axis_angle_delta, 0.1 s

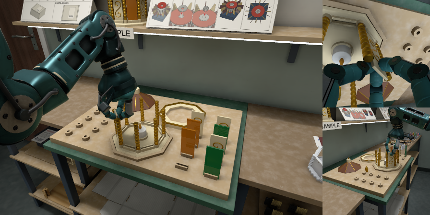R 355 -108 934, 28 17 -94, 59 74 31, 3, tips 0 -9 151, 11 6 152, -7 4 151. Base. Camera -156 -240 1242, 87 1 -49, 0 -100 -1

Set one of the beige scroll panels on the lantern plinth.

position: 0.0 0.0 -0.7; gripper: 0.0; thumb: 0.0 0.4 -0.2; index: -0.9 -0.5 -0.4; middle: 0.7 -0.3 -0.4
base: 0.0 0.0 0.0
